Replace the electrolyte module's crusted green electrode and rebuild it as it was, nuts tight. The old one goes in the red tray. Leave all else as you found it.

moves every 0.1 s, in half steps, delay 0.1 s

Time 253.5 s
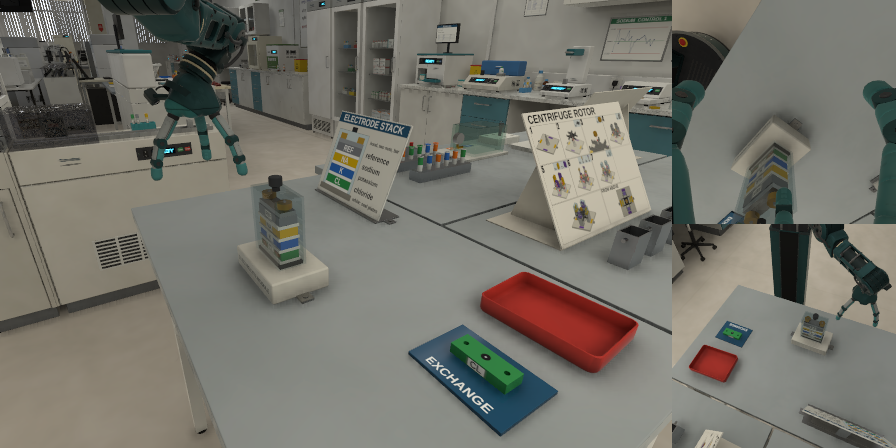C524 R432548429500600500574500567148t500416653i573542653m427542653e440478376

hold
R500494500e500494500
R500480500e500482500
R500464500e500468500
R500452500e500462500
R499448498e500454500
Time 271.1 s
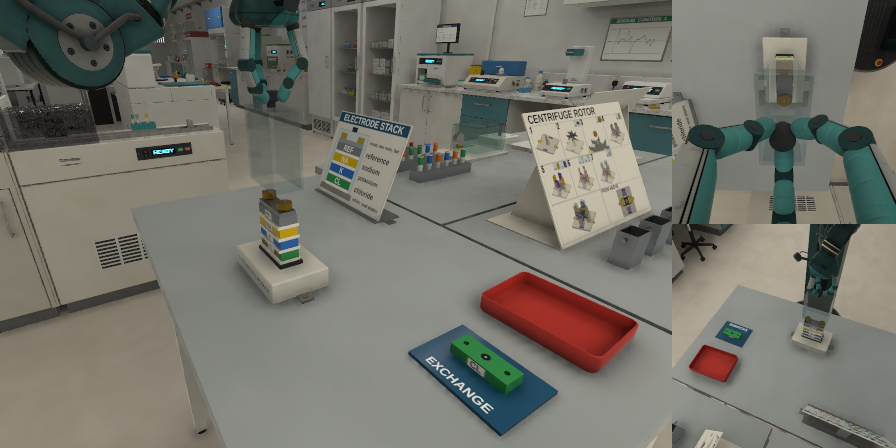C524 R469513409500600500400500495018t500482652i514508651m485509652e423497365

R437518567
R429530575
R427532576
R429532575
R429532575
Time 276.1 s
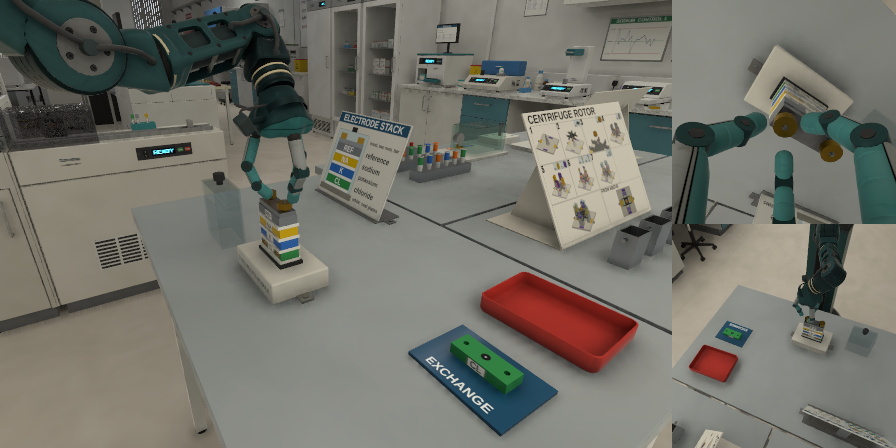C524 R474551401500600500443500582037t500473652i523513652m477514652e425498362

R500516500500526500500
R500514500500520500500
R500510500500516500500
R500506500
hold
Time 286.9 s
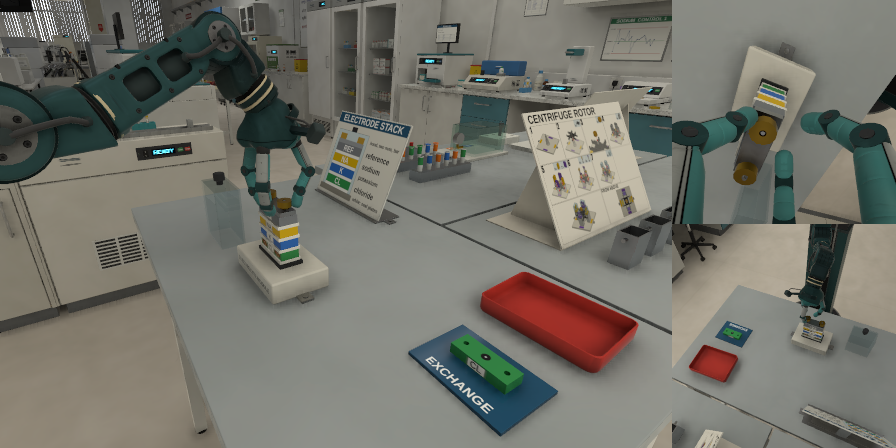C524 R470555399500600500409500459044t500462655i523513652m477513653e413516342

R467500517t500509498
R471502506t500512498
R477500492t500513497
R487500483t500511497
R502500477t500507498
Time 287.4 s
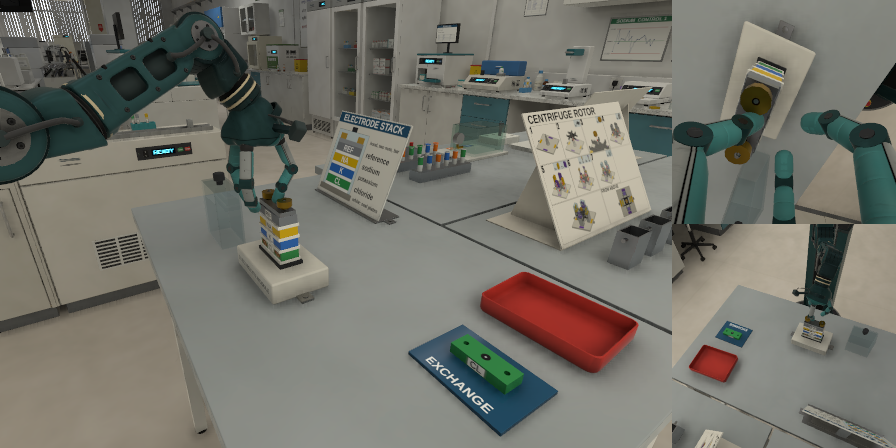C524 R463555401500600500409500459037t500473653i523513652m477513653e410517343

R514500475t500501500
R523500477t500497501
R528502480t500494502
R532502487t500491503
R530502496t500489504
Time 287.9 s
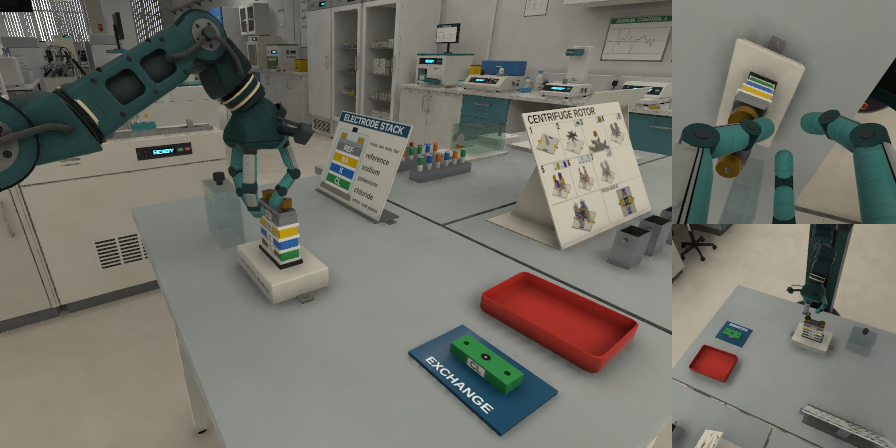C524 R466554395500600500409500458031t500481650i523513652m477513653e411518340

R525500508t500487504
R513500519t500487504
R500502529t500489503
R486502533
R473500532t500499500
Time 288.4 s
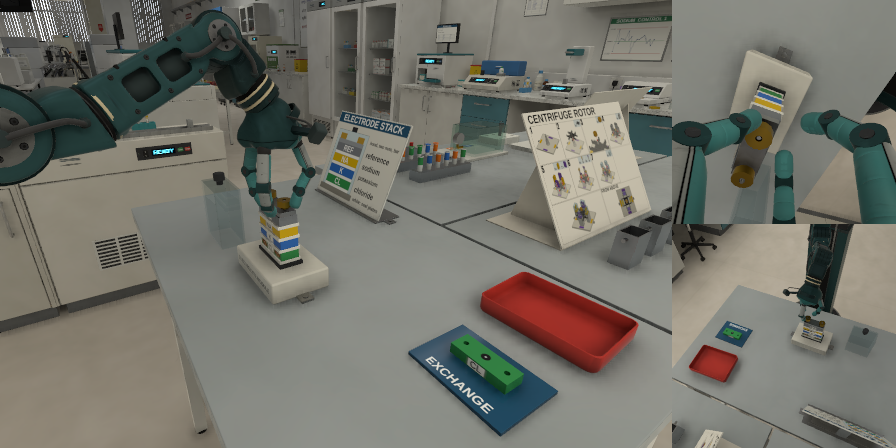C524 R471555397500600500409500459042t500466654i523513652m477513653e413516342

R468500527t500504499
R465500518t500508498
R468500504t500511498
R479500491t500511498
R491500484t500508498
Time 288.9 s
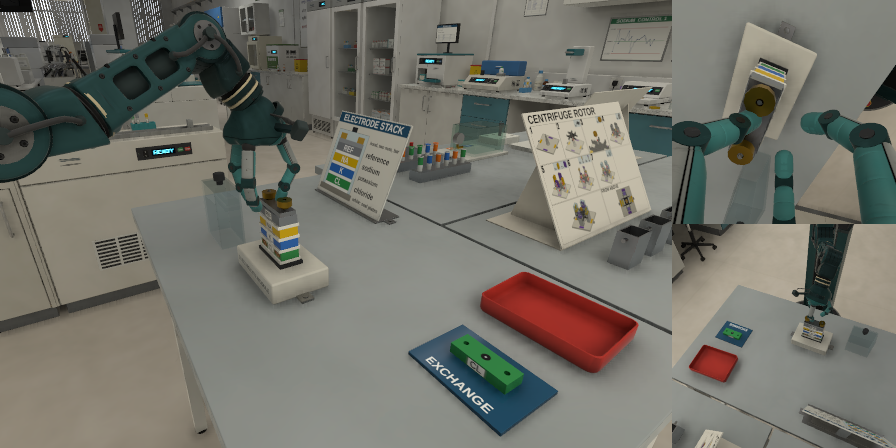C524 R463554402500600500409500459039t500470653i523513652m477513653e411516344

R504500478t500503499
R515500477t500499500
R521500480
R528500480t500494502
R532502487t500492503
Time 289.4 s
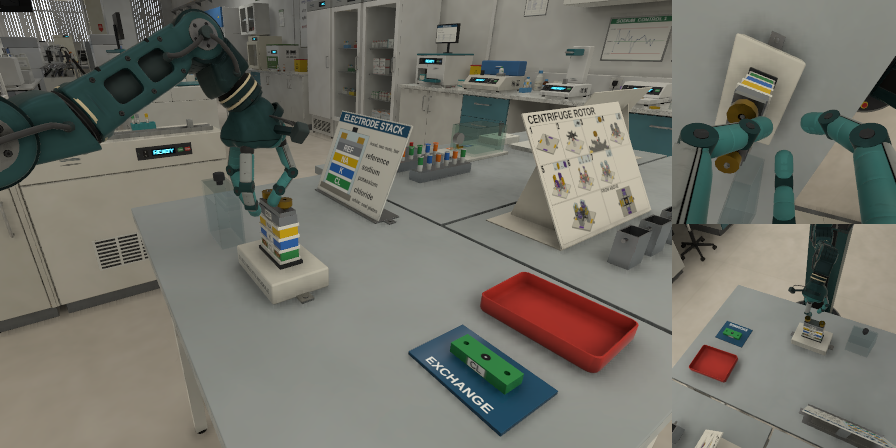C524 R465554396500600500409500458032t500480650i523513652m477513653e410518340

R532502496t500490503
R523502510t500488504
R512502522t500491503
R497500526
R488500526500502500500t500499500
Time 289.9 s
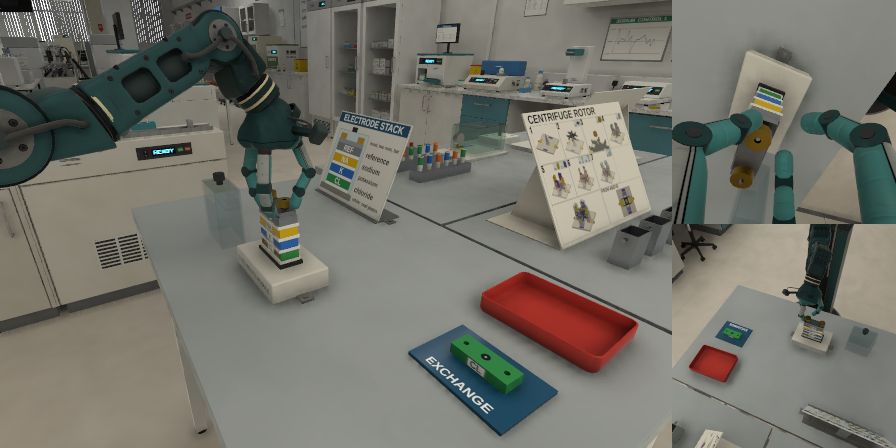C524 R471554397500600500409500459041t500467654i523513652m477513653e413516341

R497500521500516500500t500503499
R512500513500530500500t500507498
R521500509500536500500t500507498
R521500507500542500500t500505499
R512500505500562500500
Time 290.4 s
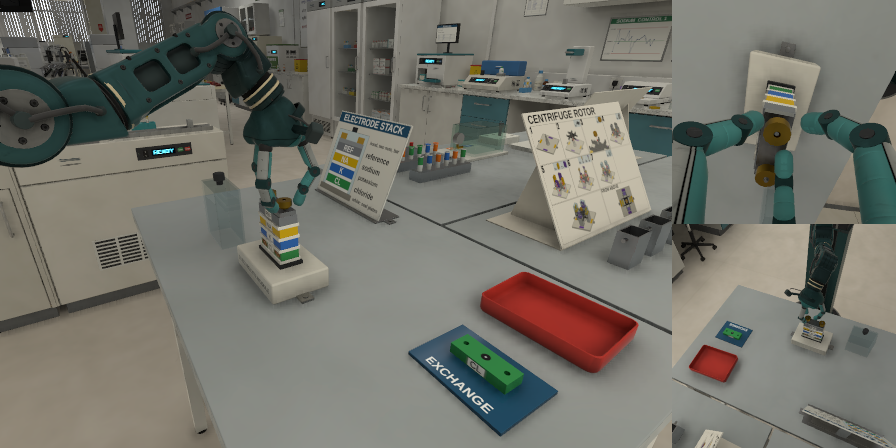C524 R473555401500600500402500479038t500471653i523513652m477513653e415513347

R505500503500576500500
R501498502499556498500
hold
hold
hold
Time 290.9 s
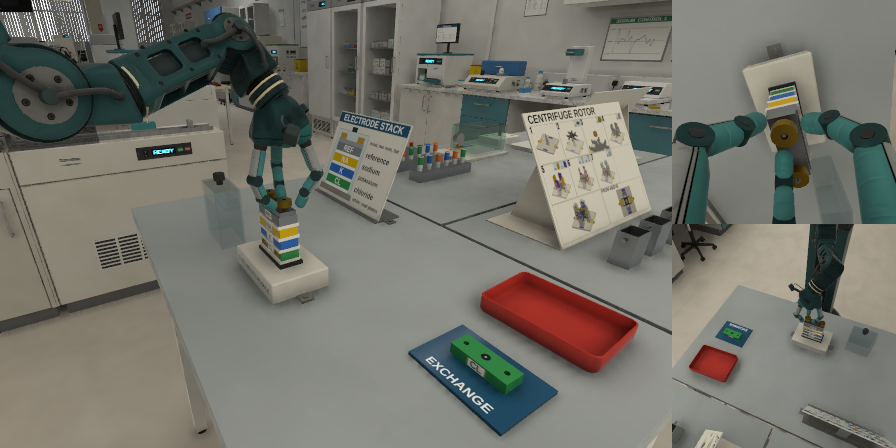C524 R474554402500600500402500521037t500473653i523513652m477513653e418509353

Rt500506500i496498500m504497500
R499500498
R499502498501498502500t500506500i496498500m504497500
Rt500504500i496498500m505497500
R500500500500498500500t500503499i498499499m503498499
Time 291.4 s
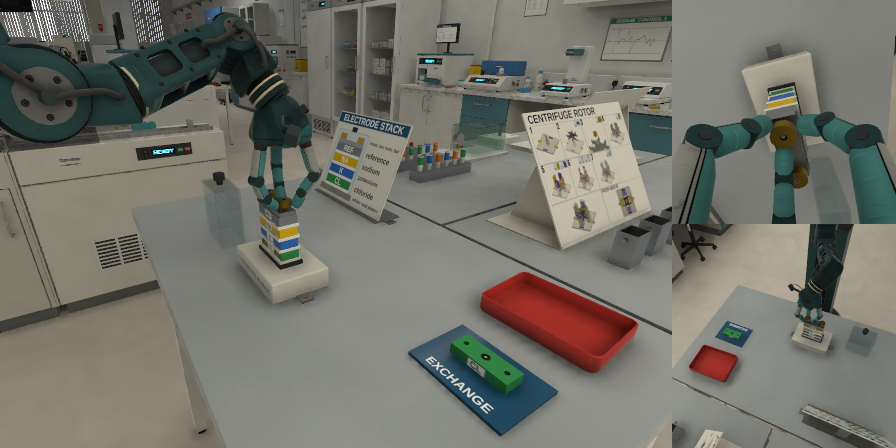C524 R474555401500600500402500520026t500479653i519511652m481511653e418509353

Rt500506497i494496497m506496497
R500500500500498500500t500508496i492495496m509495495
R500500500500490500500t500506497i494497497m506496496
R500500500500452500500t500506497i493496497m507496496
R498500499500412500500m507496497
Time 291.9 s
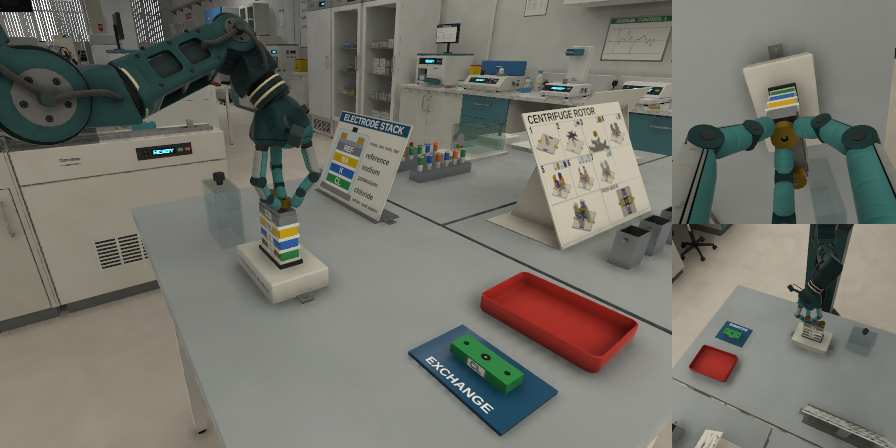C524 R474555401500600500401500513021t500481652i516509651m484509651e418509352

R498498499500390500500m507496497
R499498498502394499500t500508497i492495496m508495496
R500494500502432499500t500509496i490494495m510494495
R500492500502472499500t500510496
R498494501t500507497i492495496m509495496
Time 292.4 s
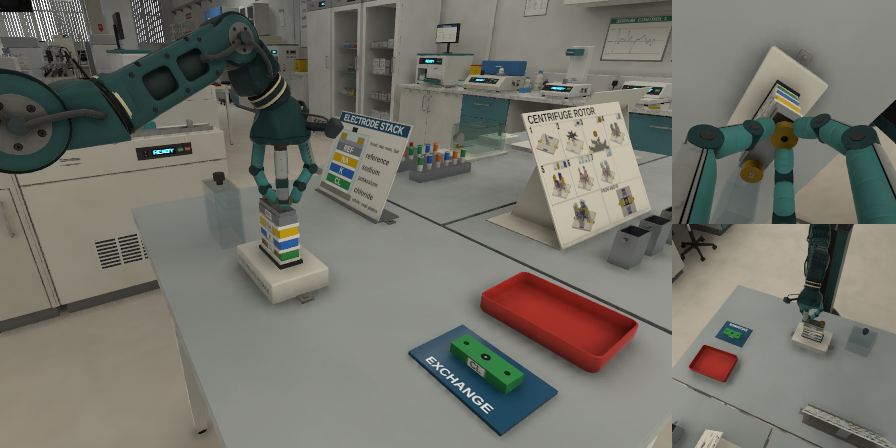C524 R474554401500600499420500440020t500482652i516509651m484509651e417514344

Rt500506498i494496497m506496497
hold
hold
R499480498
R501462496500502500500
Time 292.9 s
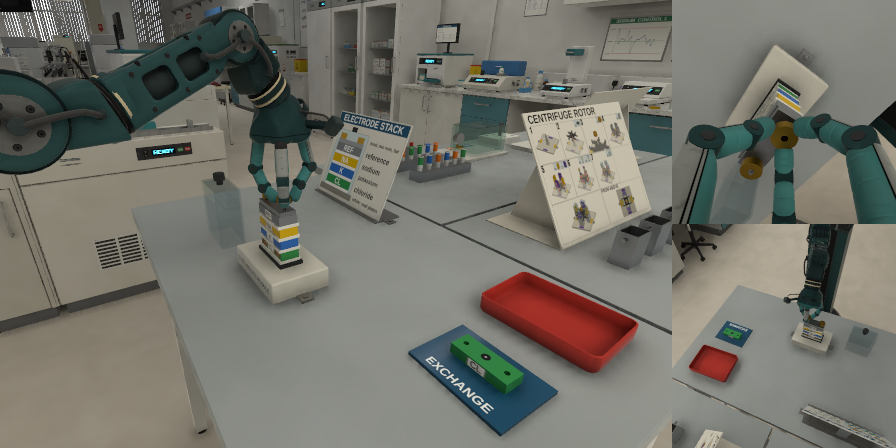C524 R474553401500600500421500439020t500481652i516509651m484509651e417514344

R502460485500506500500
R503476472500510500500
R506510455501518502500
R509542440499524502500
R509564425498526501500
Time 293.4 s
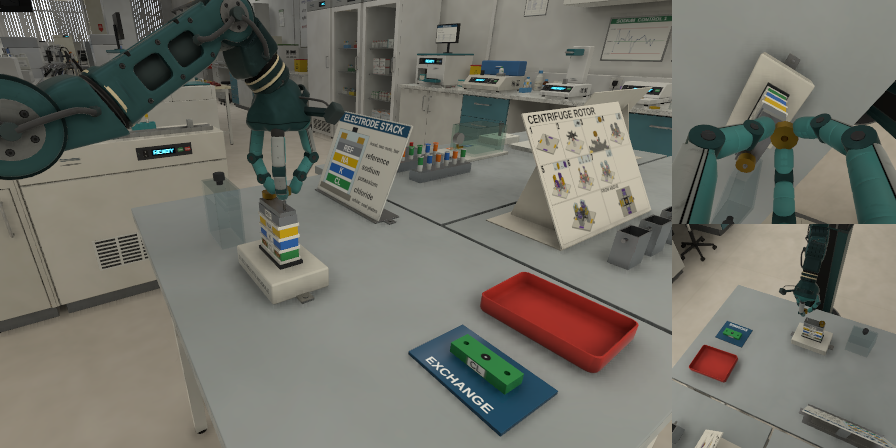C524 R475549394500600500415500447020t500482652i516509651m484509651e417515342

R509572419500528500500
R511576416500530500500
R511574416500532500500
R511574416499532498500
R511576418499530498500
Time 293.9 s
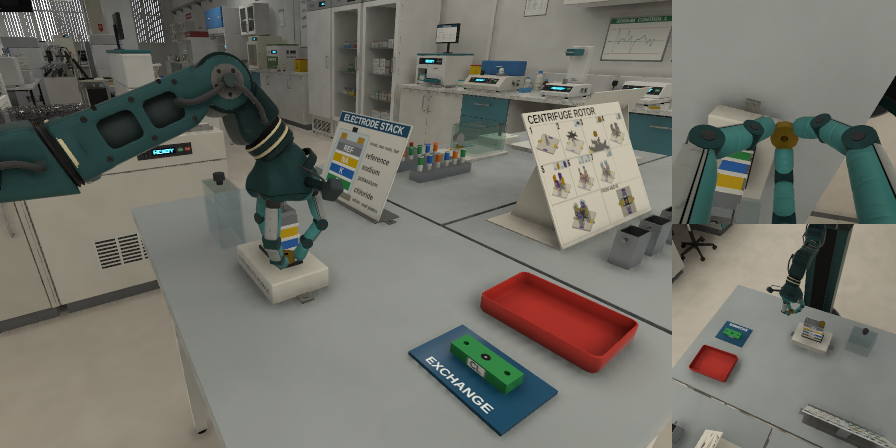C524 R477568373499600500404499472020t500482652i516509651m484509651e410521329

R510572421498530499500i492495496m507496497
R509568427498528501500t500508496i491495495m508495496
R508564444500520500500t500509496i490494495m509494496
R505556465499512498500i489494494m510493495
R502542483499506498500
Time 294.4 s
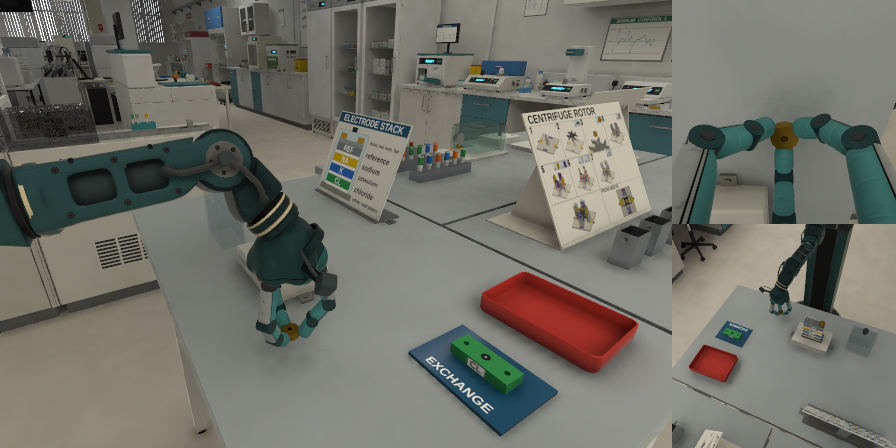C524 R480587355499600500400499495020t500482652i516509651m484509651e406524322

R499526496
R500512500t500507497i491495496m508495496
Rt500506497i494496497m506496497
Rm506496497
R500500500m506496497
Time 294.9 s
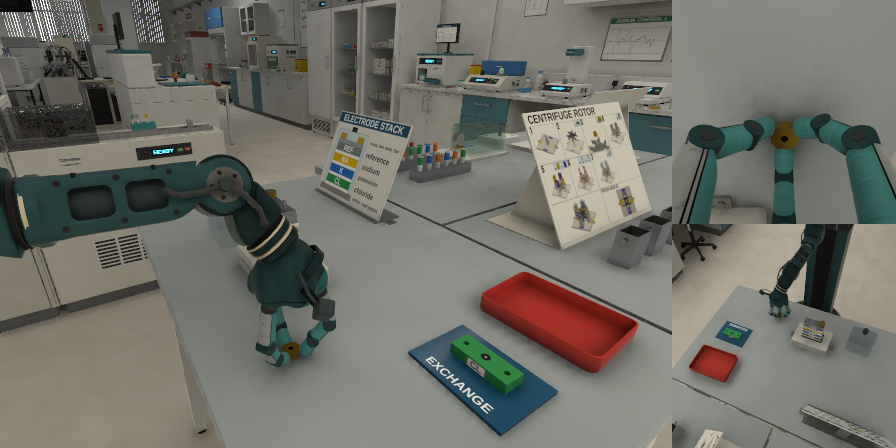C524 R480591354500600500400500496020t500482652i516509651m484509651e406524321

Rt500504498i495497497m504497498
Rt500501499i498499499m502499499
R500500500500502500500t500499500i501500500m499500500
Rt500499500
Rt500498500i502501500m498501500
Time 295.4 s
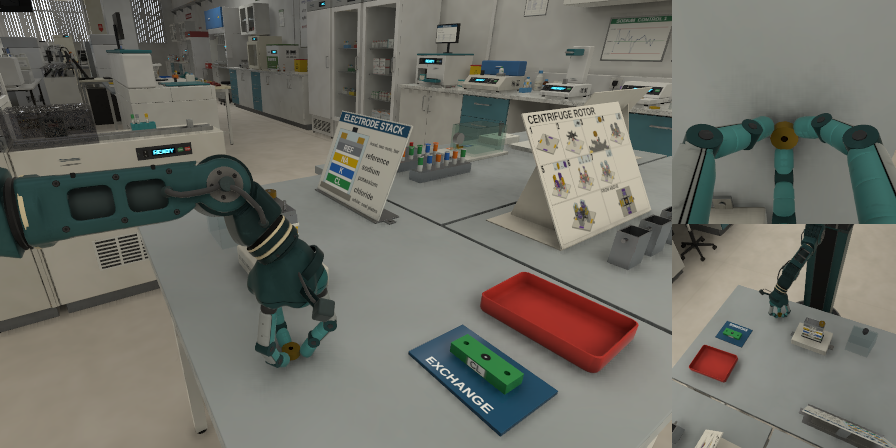C524 R480591354500600500400500497023t500480652i517510651m483510652e406524321

R500498500t500498500i502501500m498501500
R500494500t500495500i504502500m496502500
R500480500i504502501m496502500
R498462501500498500500t500496500
R500434500i502501501
R500410500t500499501i502501501m499501501
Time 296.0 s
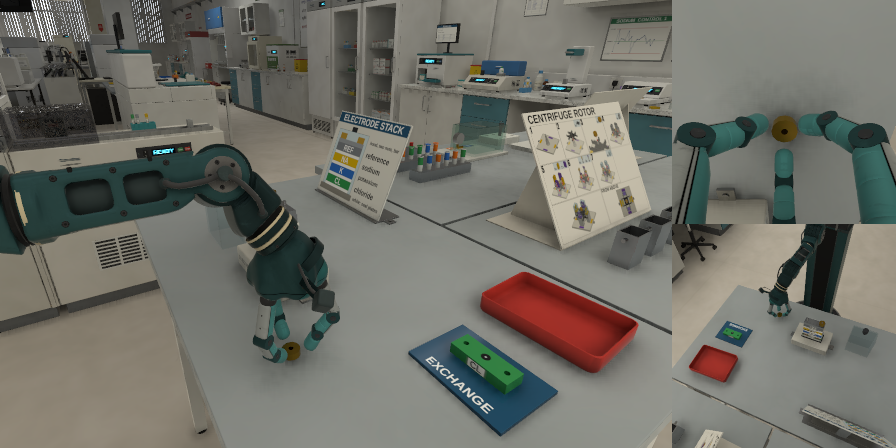C524 R480587354500600500400500497033t500474652i521512652m478513652e405524321

R500396500
R501394502
R497396513498506501500
R495402528499512502500
R489426551499522502500
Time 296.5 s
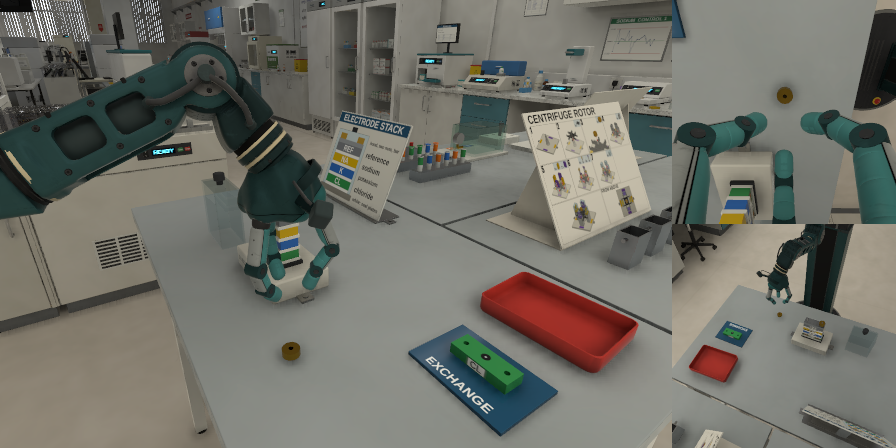C524 R480561355501600500400501498036t500473653i523513652m477513653e407523323

R485450568499532502500
R482474579500538500500
R481490582500538500500
R480498580500538500500
R480498580501538502500
